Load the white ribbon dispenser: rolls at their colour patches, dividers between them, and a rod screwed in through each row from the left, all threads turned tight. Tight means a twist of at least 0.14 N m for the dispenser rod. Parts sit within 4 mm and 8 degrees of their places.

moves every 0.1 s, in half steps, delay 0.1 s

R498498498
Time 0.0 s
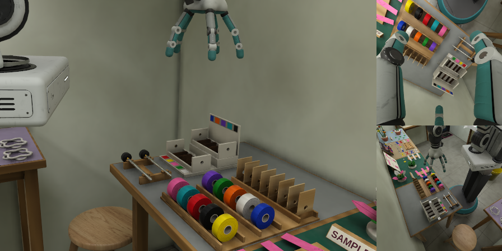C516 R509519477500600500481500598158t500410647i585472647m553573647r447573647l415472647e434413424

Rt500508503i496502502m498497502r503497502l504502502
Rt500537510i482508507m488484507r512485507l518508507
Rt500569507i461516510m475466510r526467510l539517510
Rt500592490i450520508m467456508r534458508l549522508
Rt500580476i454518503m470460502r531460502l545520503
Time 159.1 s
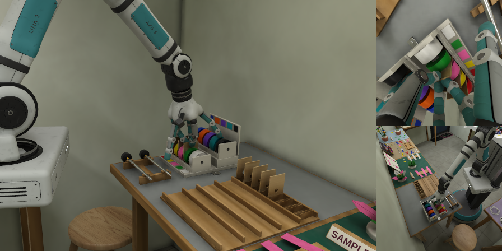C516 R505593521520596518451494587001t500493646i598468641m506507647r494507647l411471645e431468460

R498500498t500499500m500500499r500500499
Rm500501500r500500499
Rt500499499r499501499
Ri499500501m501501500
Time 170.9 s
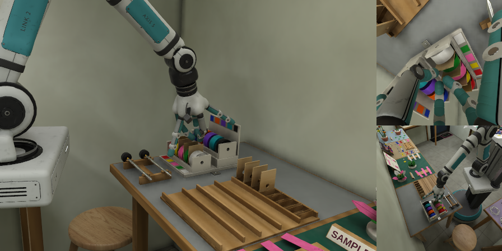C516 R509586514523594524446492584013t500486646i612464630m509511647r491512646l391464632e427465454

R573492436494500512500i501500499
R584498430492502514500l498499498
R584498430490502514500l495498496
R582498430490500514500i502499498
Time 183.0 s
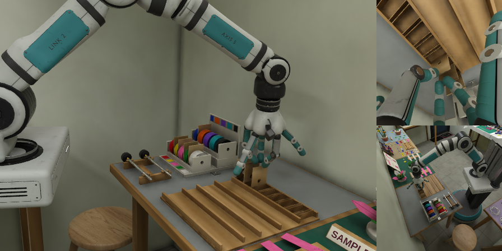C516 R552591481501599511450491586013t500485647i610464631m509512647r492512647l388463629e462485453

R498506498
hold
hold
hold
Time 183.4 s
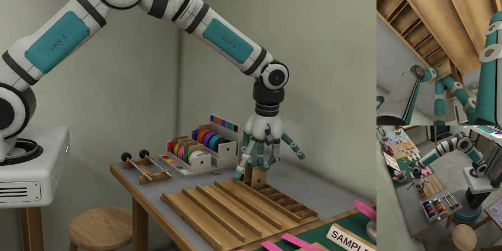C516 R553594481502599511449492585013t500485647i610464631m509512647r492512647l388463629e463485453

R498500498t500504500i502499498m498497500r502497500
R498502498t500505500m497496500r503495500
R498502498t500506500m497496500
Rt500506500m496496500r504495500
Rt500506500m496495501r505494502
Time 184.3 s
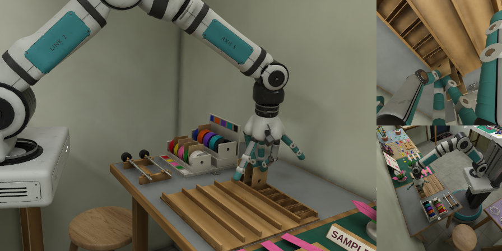C516 R552594481502599511449492585002t500491647i610464631m507506650r494506651l387463629e463485453

R498474498i494502505m494494493l506502505
R498456498t500509495i494502505l506502505
R496442500i495502504l506502505
R492422500i495502504l506502505
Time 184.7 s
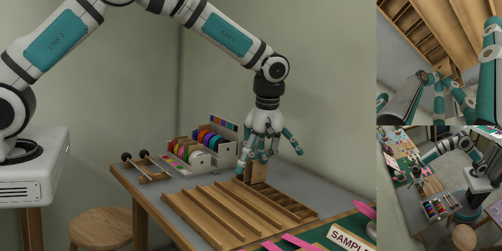C516 R552588481502599511449492585002t500493646i604466637m506508647r494507648l394466635e461484452

R488408504i497501502l506502504
R479412524500500502500l506502504
R469432549l507502504
R460464573i501500499l507502504
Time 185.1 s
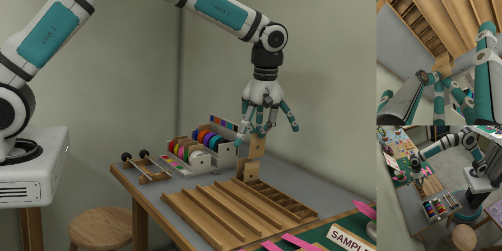C516 R549570485502599511449492586002t500493646i598468641m506508647r494507648l401468640e454478452

R456486589l507502504
R452498597l507502503
R452498599l505502503
R452498597
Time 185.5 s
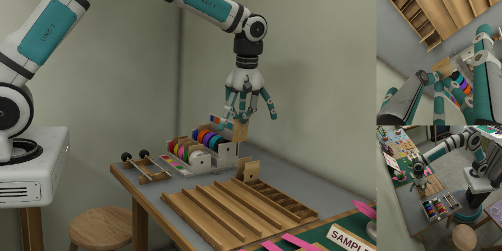C516 R540567502501599510449492586002t500493646i596469643m506508647r494507648l408470644e449476457

R452498597
R452498597
R454498595502500500500
R458502585
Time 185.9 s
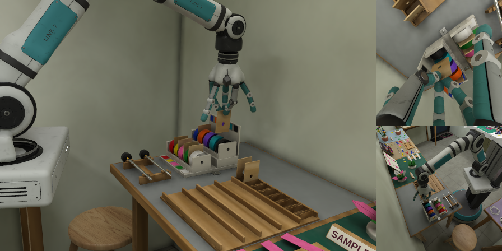C516 R529567526502599510449492586002t500493646i595469643m506508647r494507648l411471645e446476465

R464504571
R473506547
R483508526
R492504508
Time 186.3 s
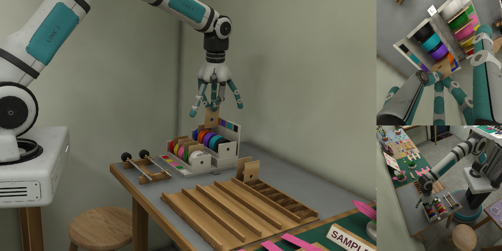C516 R522569540502599511449492586002t500493646i595469643m506508647r494507648l411471645e444478471

hold
hold
hold
R496512498500500492500
R494526496498498484500
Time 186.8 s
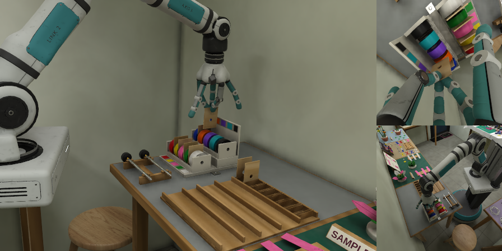C516 R521569541501599511449491586002t500493646i595469643m506508647r494507648l411471645e444478472

R490534494502498482500
R490534494506500482500
R490532494506502486500
R492530494506500490500
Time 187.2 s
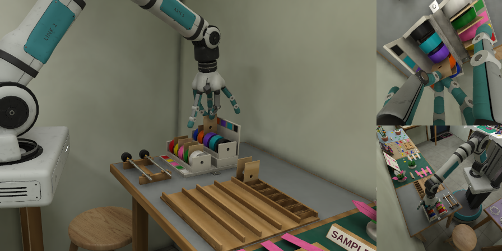C516 R520576540513598513448496585002t500493646i595469643m506508647r494507648l411471645e440476470

R496524496
R498516496
R496510496498500502500
R496504496498500504500
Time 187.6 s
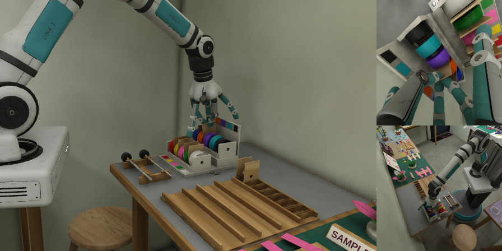C516 R520582540517597516447496585002t500493646i595469643m506508647r494507648l411471645e440475470

R500502500494500510500
R506502502490500516500
R510508504490500518500
R510510504494500514500
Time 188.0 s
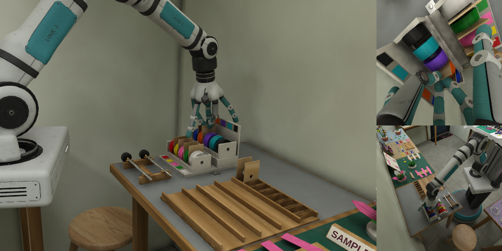C516 R520583540511599511448496585002t500493646i595469643m506508647r494507648l411471645e443478473

R506508502
R502504500
R500500498500500500500
hold
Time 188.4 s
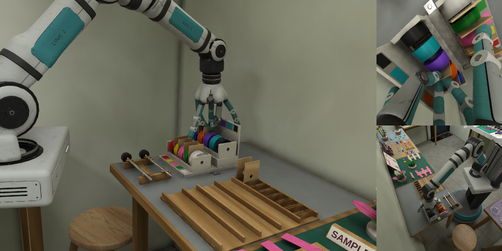C516 R521586541504600508448496585002t500493646i595469643m506508647r494507648l411471645e447482475

hold
R498498498t500504497i502499499m497496497r503496497
R498500498t500501500i501500500m500499500r500499500
Rt500499500m500501500r500501500
Rt500499500m500501500
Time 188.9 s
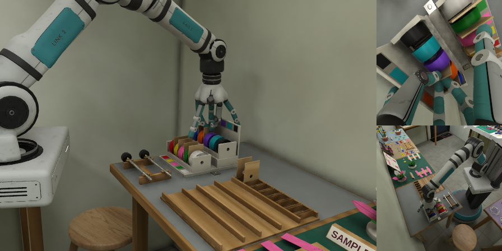C516 R522586541504600507448496585002t500493646i595469643m507508647r494508648l411471645e447482476

Rt500499499m501501499r500501499
R498496498t500498499i502499499r499501499l498499499
R498494498t500494500i505498497m502503499r498503499l494498497
R498492498i510496493l487496492
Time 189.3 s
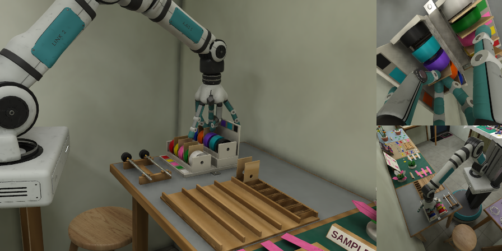C516 R521586541504600507448496585007t500490646i595470643m508510647r493509648l410471645e447482476

R498486498i513495490m501502500l484495489
R498480498m500501500l485495489
R498470498i505498496l489496492
R500462494i504499496r500500499
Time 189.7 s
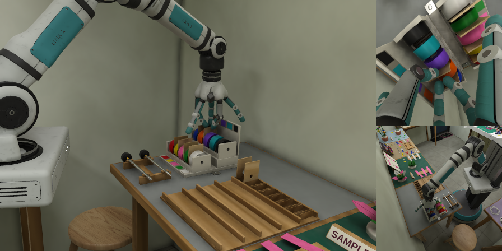C516 R521583541504600507448496585014t500485647i607465635m509512646r491512647l394466635e447481475

R509462476i504499496l496498496
R519468454l498499498
R528482427502500502500i506498495
R532496407502502502500l496499496
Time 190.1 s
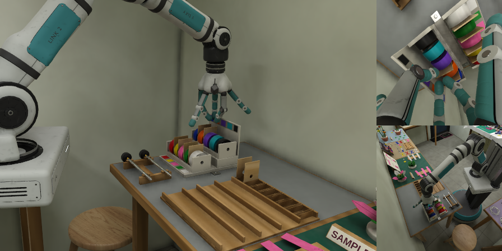C516 R524576536504600508448496585013t500485647i607465634m509512646r491512646l390464632e446479472

R534500399502502502500l497499497
R534500399502500502500
R534502399502500502500i503499497l497499497
R536506401
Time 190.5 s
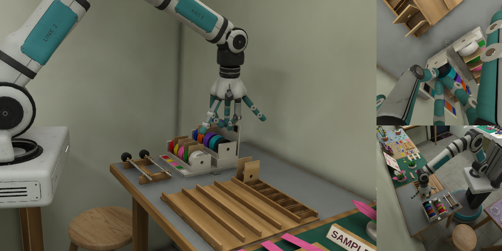C516 R533576513502600510449493586013t500485647i611464631m509512646r491512646l389464631e447476463

R542516405502502500500
R546530413
R546538431
R539540451500500500500
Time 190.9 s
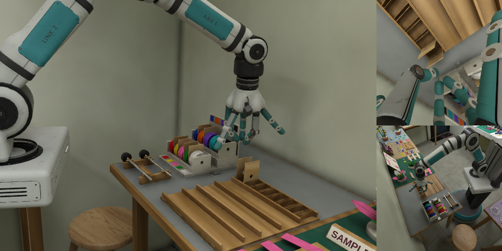C516 R541580496502599511449491586013t500485647i611464631m509512646r491512646l388463630e452478456

R527532469
R516518480
R506508490
hold
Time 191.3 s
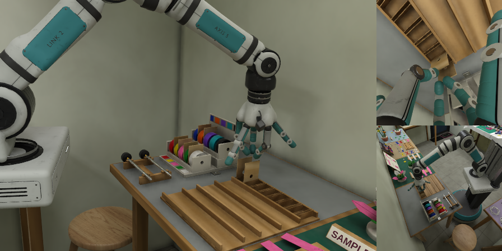C516 R548587489501599511449491586013t500485647i611464631m509512646r491512646l388463630e458482455

hold
hold
R498502498
R498510498
R498518498
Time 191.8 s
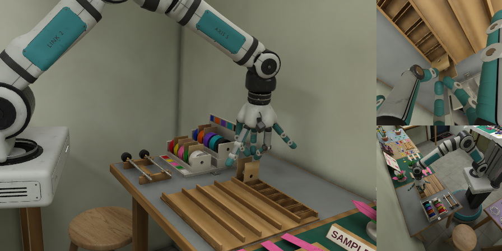C516 R548588488502599511449491586013t500485647i611464631m509512646r491512646l388463630e459482455

R498520498
R498518498500498500500
R498512498
R498506498
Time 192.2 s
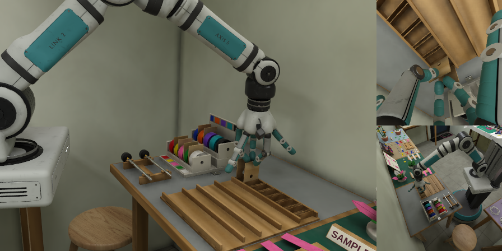C516 R548593488501599511449491585013t500485647i611464631m509512646r491512646l388463630e460483455

hold
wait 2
R500500498t500503500i501500498m498498500r502498500l499500499
R500502498t500505500m497496500r503497500
R498502498t500505500r503497500
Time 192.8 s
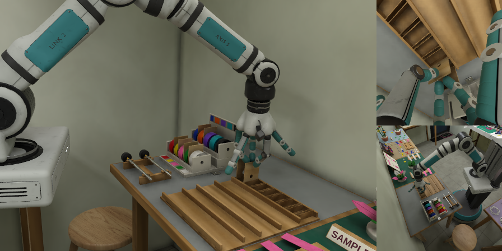C516 R548594488502599511449491585013t500486647i611464631m509512646r491511646l388463630e460484455

Rt500505500m497496500r503496500
R498498498t500505500m497496500r503496500
Rt500505500m496495501r504496500
Rt500502499r502498499
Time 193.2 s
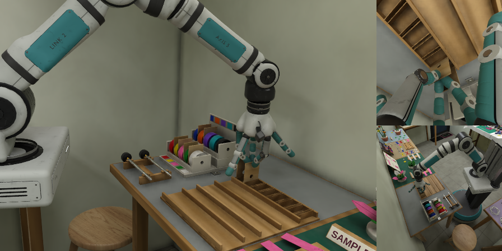C516 R548594488502599511449491585004t500491647i609465633m507508648r493508647l389464631e461484455

R498498498t500505497i503499497m496496496r504496497l499500499
R498488498t500508494i500500499m494494493r505494494l502501502
R498476498t500510494i497501503m494493492r506493494l505502504
R498460498t500509494i495502504l507502505
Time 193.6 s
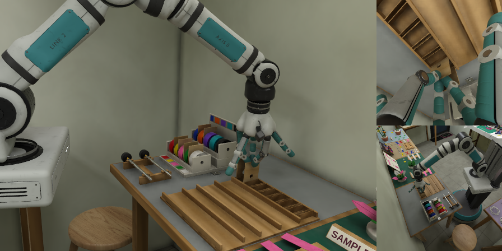C516 R548593488501599511449491585002t500493647i608465634m506508648r493508647l390464632e460484455

R496446498t500508495i496501503l507502505
R494428500i496501503l506502504
R490414504i495501503m494493495l506502504
R484414518l507502504
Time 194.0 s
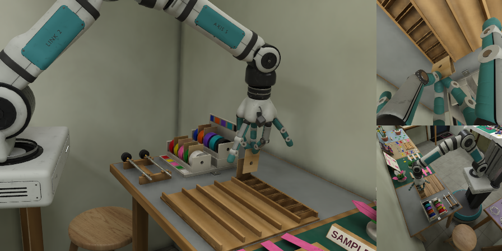C516 R548585488502599511449492585002t500493646i603467638m506508647r494508647l397467637e456480454

R475426535i498501502l507502504
R467454561i496502502l507502504
R460480583l507502504
R458496593
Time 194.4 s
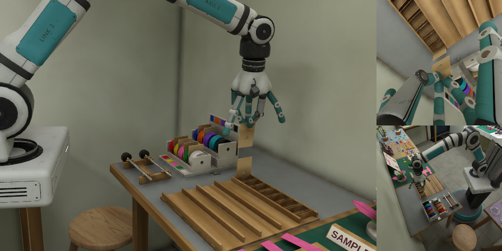C516 R543567496502599511449492585002t500493646i599468641m506508647r494508647l405469642e450476456

R458500593i496501502r506493495
R458500593i495501502
R458498591
R462500581i496501502
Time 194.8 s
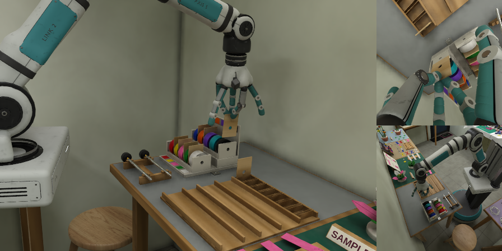C516 R535567514502599510449492585002t500493646i594470643m506508647r494508647l410471645e447476463

R467504565
R477506543
R485506524
R494504508
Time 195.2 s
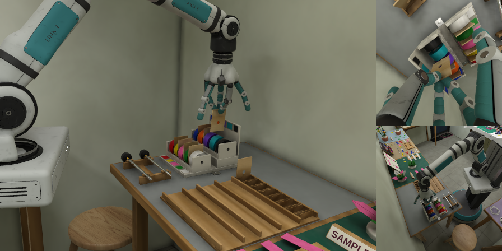C516 R527568532502599510449492585002t500493646i589471645m506508647r494508647l410471645e445477468

hold
R498498498502502500500
hold
hold
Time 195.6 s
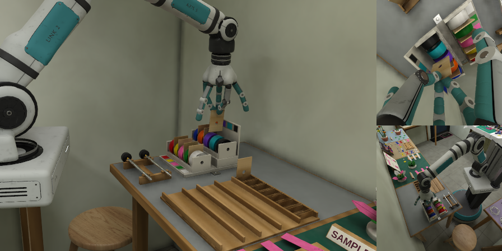C516 R526569533502599511449491586002t500493646i589471645m506508647r494508647l410471645e445478469

R496510496502498490500
R492524494506498480500
R488532492508500478500m494494495
R488534492508500482500
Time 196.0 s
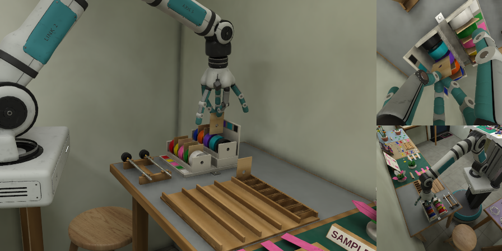C516 R525572533508599513448493585002t500493646i589471645m506508647r494508647l410471645e443475467

R490534494508500486500m494493495
R494530494506500490500
R496524496
R496518498
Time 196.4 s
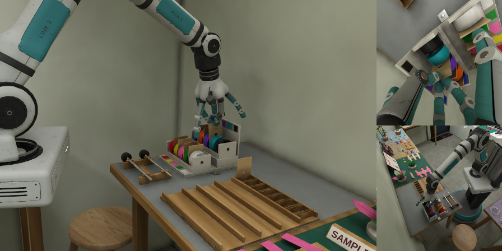C516 R524579532519596519447493585002t500493646i589471645m506508647r494508647l410471645e439473465

R496510498
R496502496498500504500
R500500498494500510500
R506502502490500516500
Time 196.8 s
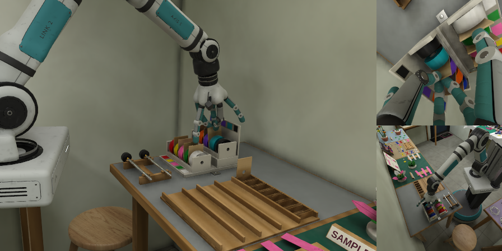C516 R524582532518597519447493585002t500493646i589471645m506508647r494508647l410471645e440474466

R510508504490500518500
R510510504494500514500m493492494
R506508502
R502504498500500502500
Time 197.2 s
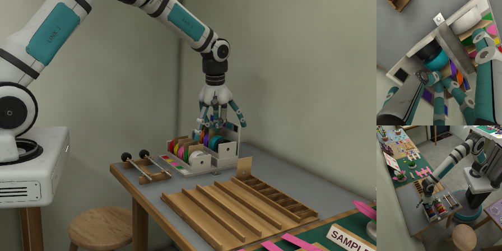C516 R525584533507599512448493585002t500493646i589471645m506508647r494508647l410471645e446479470

R500500498m494493494
Rm494493495
hold
hold
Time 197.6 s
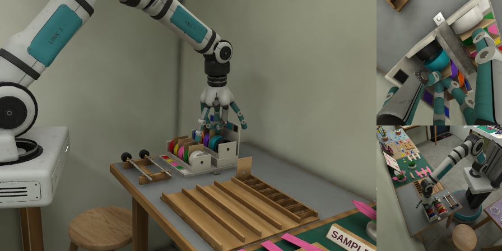C516 R526585533506599512448493585002t500493646i589471645m506508647r494508647l410471645e447480471

R498500498t500504498m497496498r503496498
Rt500499500m500500499r500499500
Rm500500499r500501500
Rm500501499r500501499
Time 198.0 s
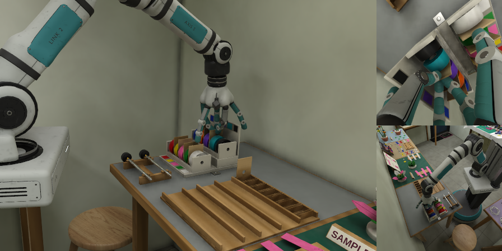C516 R526586533506599512448493585003t500493647i589471645m507508648r493508647l410471645e447480471

Rt500500499m500501500r500501500
Rt500499500m501501500r499501500
R498496498t500495500m502503500r498503500
R498492498t500496500
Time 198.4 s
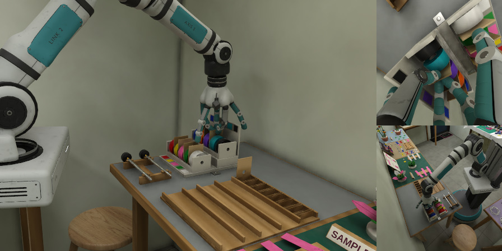C516 R526586533506599512448493585006t500491646i589471645m508510647r493509647l410471645e447480471

R498486498t500496500i508498496m501502500l492498496
R498478498i513496492r500501500l487496492
R500470496i513496492l484495489
R500464494t500499500i513496491l485495489
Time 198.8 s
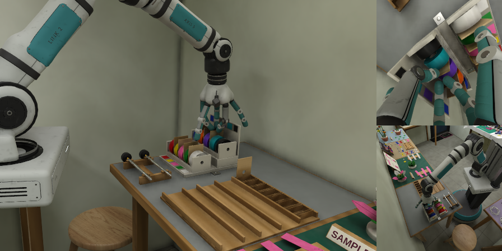C516 R526583533506599512448493585013t500487646i595469643m509512647r491512647l405469642e447479470

R506464478i511496492
R513468460i509497493l493498495
R519482434500500504500i507498494l496499496
R522496414
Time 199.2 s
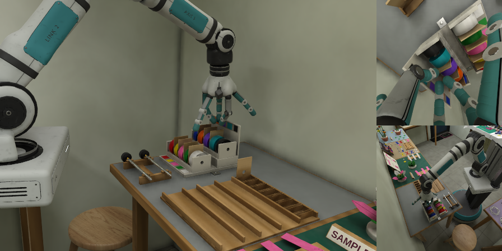C516 R527576529506599512448493585013t500486646i609465633m509512647r491512647l390464632e445477467

R524504405498500504500
R526510405498502504500l498499498
R534522413500502504500l498499498
R540534425500500504500
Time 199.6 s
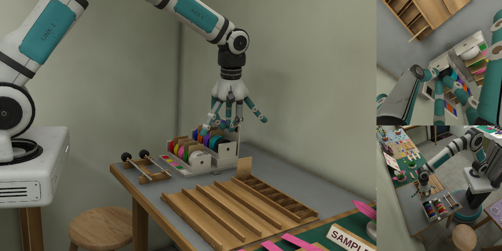C516 R532576512503599511449492585013t500486646i613464629m509512647r491512647l391465633e447476460

R539540441l496499496
R533538457l496499496
R523528473
R514516484
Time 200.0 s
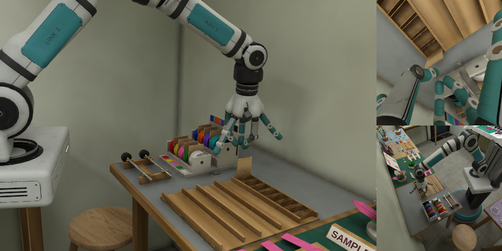C516 R542585497501599511449491586013t500486646i613464629m509512647r491512647l391465632e454480458

R506506492
hold
R498498498
hold
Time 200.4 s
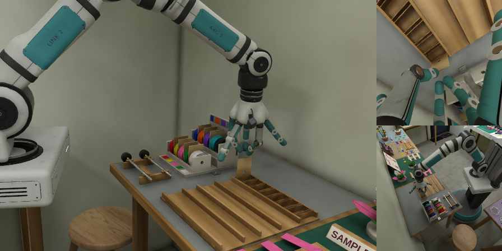C516 R544588495501599511449491586013t500486646i613464629m509512647r491512647l391465632e457481457

hold
R498504498
R498510498
R498516498
R498520498
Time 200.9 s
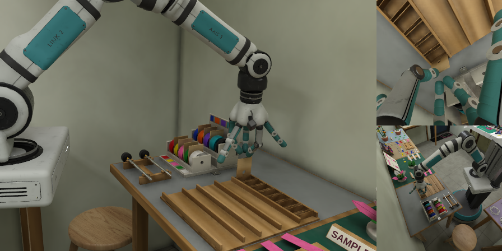C516 R544589495501599511449491586013t500486646i613464629m509512647r491512647l391465632e457481457

R498518498500500498500
R500512498
R498506498
hold
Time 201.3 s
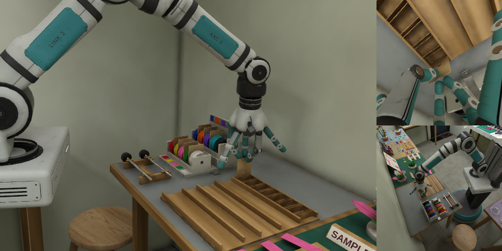C516 R544593495502599511449492586013t500486646i613464629m509512647r491512647l391465632e458482458

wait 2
R498500498t500503500m497497499r502496499
R498502498t500504500m496495499r503495499
R500502498t500505501r503495500
R500500498t500505500m497496500r503496500
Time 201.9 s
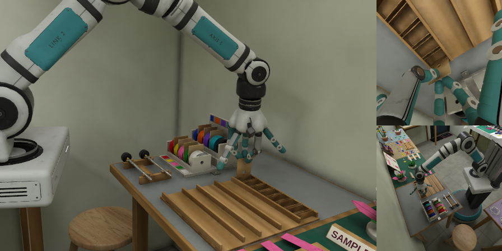C516 R544594495502599511449492586009t500488646i613464629m507510647r493510647l391465632e458483458

Rt500505500m496496501r504496501
Rt500501500m495495502r505495502
Rt500503498m496496499r503497497l497499497
R498498498t500506496i497501503m496495494r505495494l498499498
